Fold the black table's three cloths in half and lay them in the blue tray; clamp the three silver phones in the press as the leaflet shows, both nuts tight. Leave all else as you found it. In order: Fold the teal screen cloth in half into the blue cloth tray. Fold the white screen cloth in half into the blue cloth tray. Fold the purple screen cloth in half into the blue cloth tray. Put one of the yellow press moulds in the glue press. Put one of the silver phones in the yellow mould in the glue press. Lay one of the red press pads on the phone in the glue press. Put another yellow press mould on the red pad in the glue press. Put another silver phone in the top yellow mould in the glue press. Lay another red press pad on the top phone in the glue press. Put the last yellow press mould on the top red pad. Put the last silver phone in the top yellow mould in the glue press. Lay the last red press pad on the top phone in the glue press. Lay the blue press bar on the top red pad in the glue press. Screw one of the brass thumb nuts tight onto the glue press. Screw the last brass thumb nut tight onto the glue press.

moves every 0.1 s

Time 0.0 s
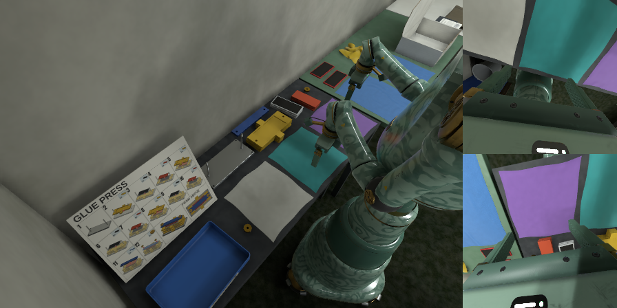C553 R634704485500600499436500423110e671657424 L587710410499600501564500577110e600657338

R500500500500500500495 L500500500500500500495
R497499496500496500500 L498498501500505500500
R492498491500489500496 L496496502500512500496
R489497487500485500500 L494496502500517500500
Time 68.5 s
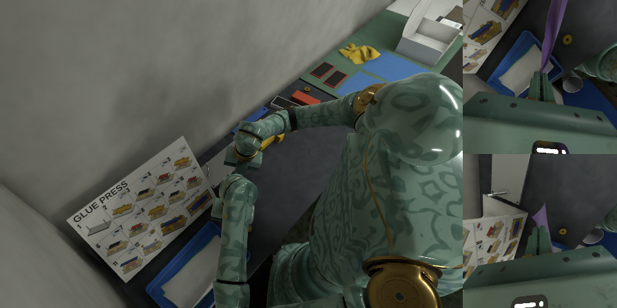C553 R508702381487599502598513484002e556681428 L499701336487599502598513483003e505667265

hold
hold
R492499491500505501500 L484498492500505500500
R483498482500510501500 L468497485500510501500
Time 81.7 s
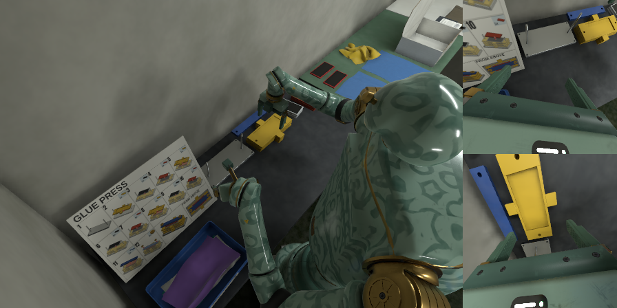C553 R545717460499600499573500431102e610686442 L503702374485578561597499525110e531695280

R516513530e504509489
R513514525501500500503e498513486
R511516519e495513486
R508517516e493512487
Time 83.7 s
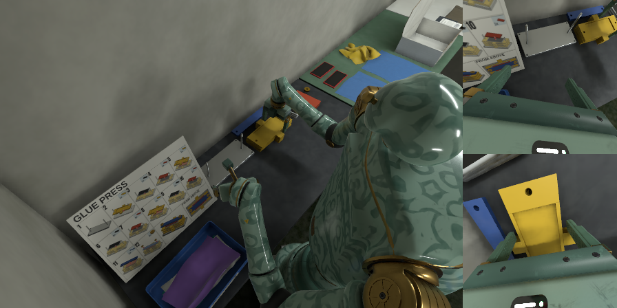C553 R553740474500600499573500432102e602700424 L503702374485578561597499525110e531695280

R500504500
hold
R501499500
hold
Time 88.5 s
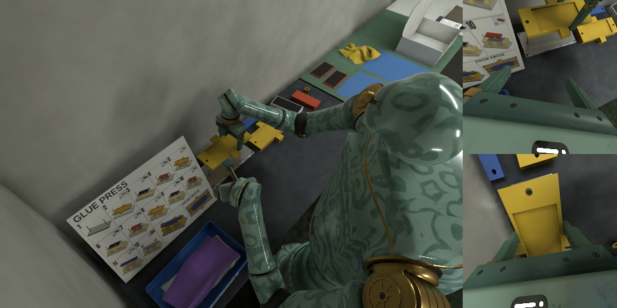C553 R502717430500600499572499430085e569689429 L503702374485578561597499525110e531695280

hold
hold
R500500500
R499501500
R499502499
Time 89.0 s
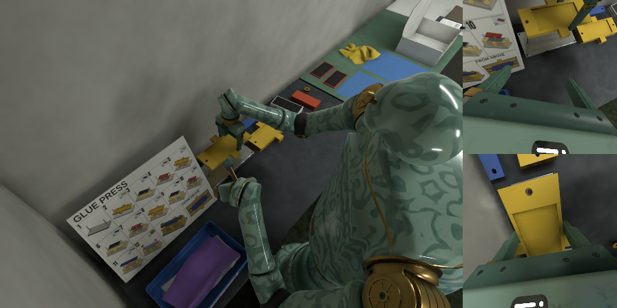C553 R502718430500600499572499430085e569690428 L503702374485578561597499525110e531695280

R500502499
R501502500
R501502500
R500503500
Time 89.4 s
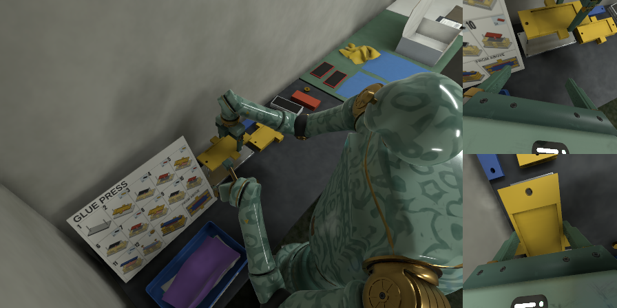C553 R502719430500600499572499430085e569690427 L503702374485578561597499525110e531695280

R500503500
hold
hold
hold
R500503500
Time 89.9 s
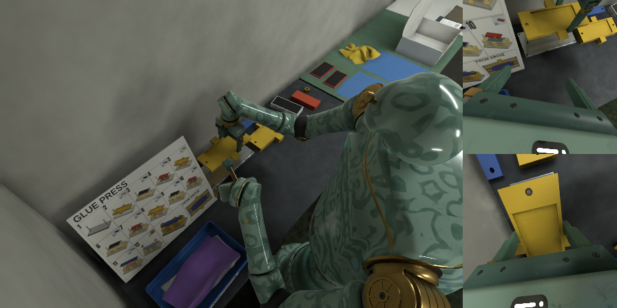C553 R502720430500600499572499430085e569691426 L503702374485578561597499525110e531695280

R500508500
R501509500501499500500
R501509499
R501509500
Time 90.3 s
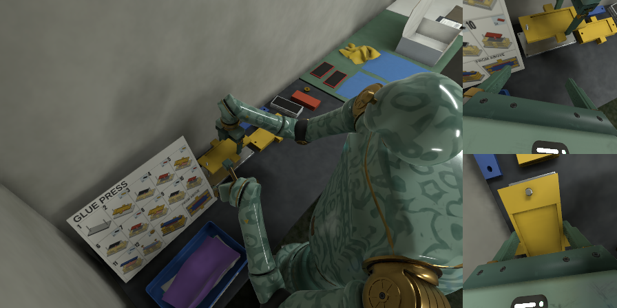C553 R502724430500600500572500431085e569693423 L503702374485578561597499525110e531695280

R500509500
R500509499
R500509500
R501509500
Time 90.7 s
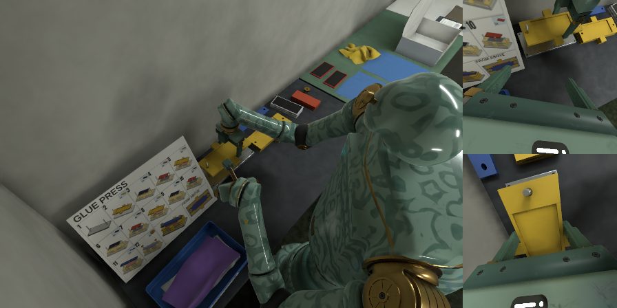C553 R502729430500600500572500431085e569695419 L503702374485578561597499525110e531695280

R501508500
R500505499
hold
hold
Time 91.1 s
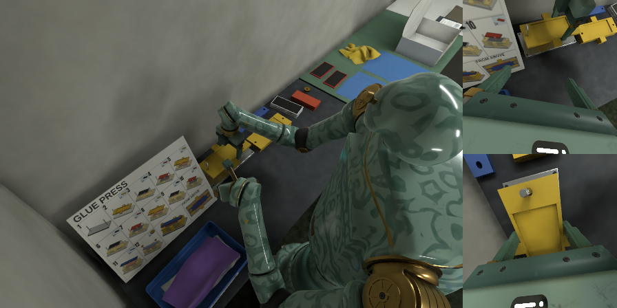C553 R502731430500600500572500431085e569696416 L503702374485578561597499525110e531695280

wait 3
R501498501
hold
hold
R500499500
hold
R500500500
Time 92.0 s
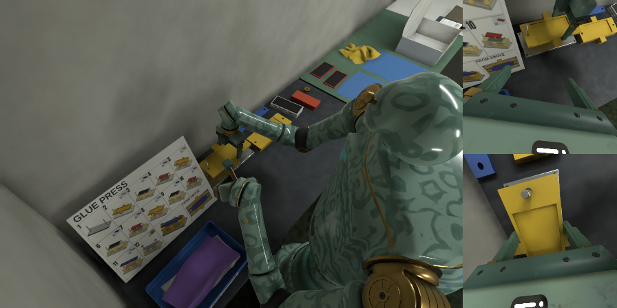C553 R502731431500600500572500431085e570696417 L503702374485578561597499525110e531695280

R500505500
R500510499
R500512499e502504493
R500512499500500501500e502504493
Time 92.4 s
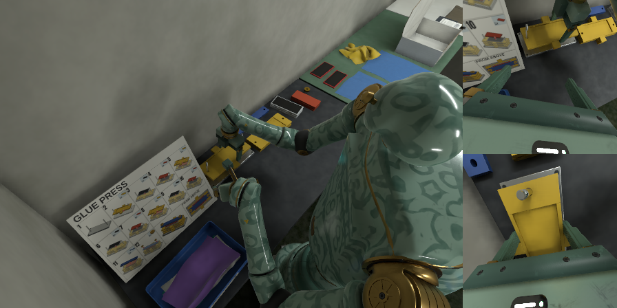C553 R502736431500600500572500431085e570697414 L503702374485578561597499525110e531695280

R500512500
R500512500
R500509499
R500505499
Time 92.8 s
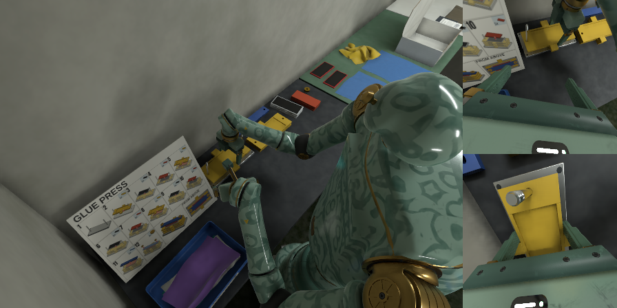C553 R502741430500600500572500431085e570699411 L503702374485578561597499525110e530695280

R501503500
R501503500
hold
hold
hold
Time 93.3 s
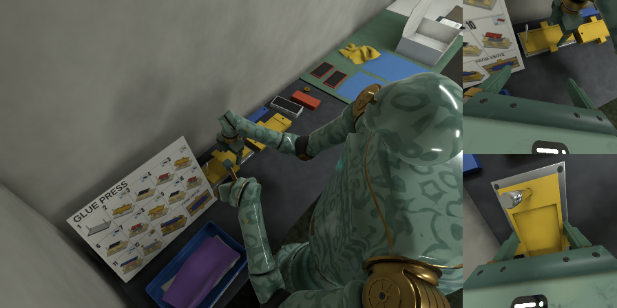C553 R502742430500600500572500431085e570699410 L503702374485578561597499525110e530695280

R500500500500500500516
hold
hold
hold
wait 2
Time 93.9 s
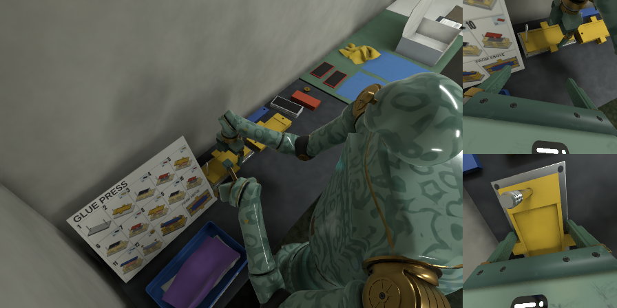C553 R502742430500600500572500431101e570699409 L503702374485578561597499525110e530695280

R501492500
R501478500
R501467501
R501464501e499488528
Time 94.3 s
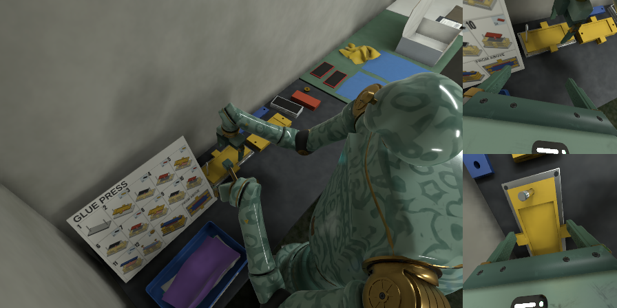C553 R502732431500600500572501431101e570697414 L503702374485578561597499525110e530695280

R501473500e499489524
R501488500
hold
hold
hold
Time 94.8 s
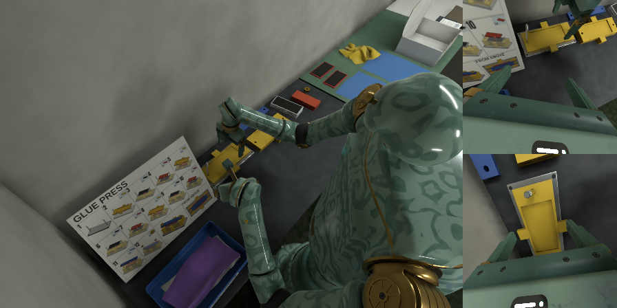C553 R502727431500600500572500431101e570695420 L503702373485578561597499525110e531695280

R503490502500506500500
R505482505500511500497
R509482509500513500500
R512484513499513500500
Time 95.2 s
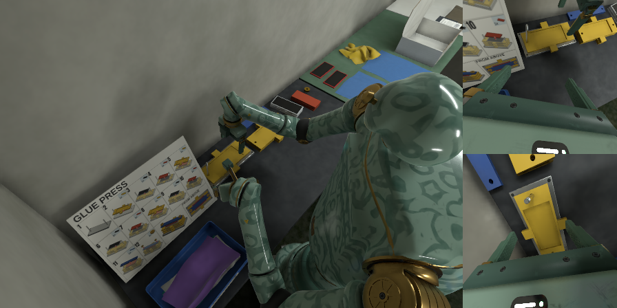C553 R504721433500600501562501422098e571693425 L503702374485578561597499525110e531695280

R516486517499513500500
R520489520500513500500
R523491522500513499500
R524493525500513499497
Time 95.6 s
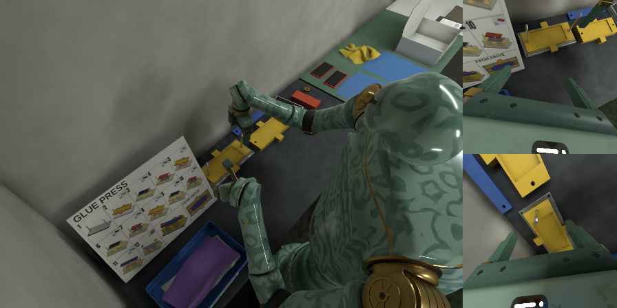C553 R513716441500600500545500411098e579690434 L503702374485578561597499525110e531695280

R526495528500513500497
R528496530499513500500
R530497532500512500500
R532499534500512499500
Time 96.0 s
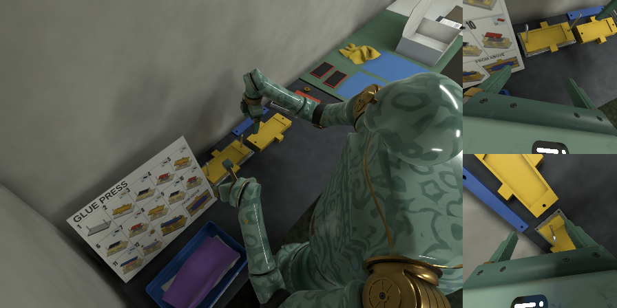C553 R523714453499600500528500404095e590689439 L503702374485578561597499525110e531695280

R532501535500513499500
R533502537500513500500
R533503537501513500500e520499503
R533504537501513499497
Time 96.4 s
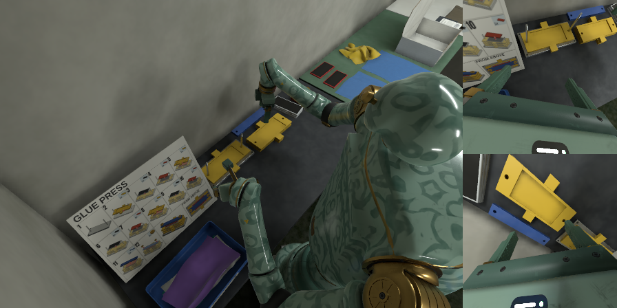C553 R540715471499600500506500400095e599689441 L503702374485578561597499525110e531695280

R533506537500513499500
R532508537500513499500
R531509535501513499500
R529509534501513500500
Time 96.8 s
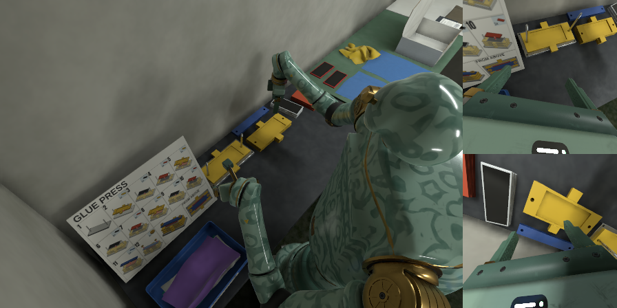C553 R554718487500600499486499401092e603689440 L503702374485578561597499525110e530695280

R527511532501513500500
R525512530501513499497e494500500
R523514527500513499500e493499501
R520515524501513499500e489499500
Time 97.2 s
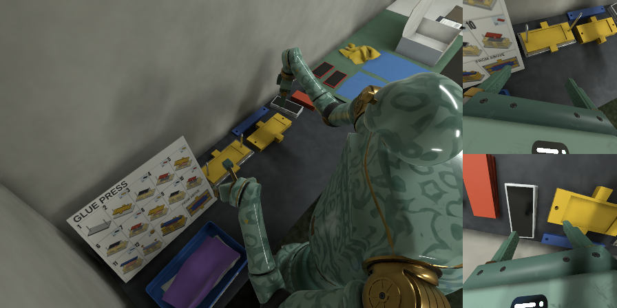C553 R566723500499600499467499406089e600689440 L503702374485578561597499525110e530695280

R516516520501513499500
R513517515501513500500
R509520510501513500500
R505519507501512500500
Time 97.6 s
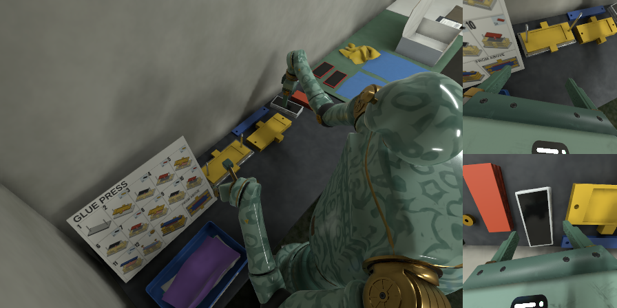C553 R572731507499600500448499415089e594689440 L503702374485578561597499525110e531695280

R502512503500507499500
R500504500
hold
hold
